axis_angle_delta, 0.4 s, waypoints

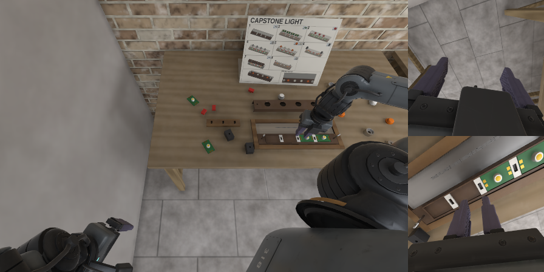R 88 -574 918, 0 -1 -100, -94 -34 1, 23. L 340 121 1077, 0 0 -100, 20 -98 0, 94. Base. Head -52 63. Camera 199 -50 1568, 28 -36 -89, -79 -62 0

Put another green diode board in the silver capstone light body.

right position: 11.1 10.1 -0.3; rotation: 0.00 -0.01 -1.00 16.0
left position: 0.0 0.0 0.0
base: 0.0 0.0 0.0
head: 0.1 0.0
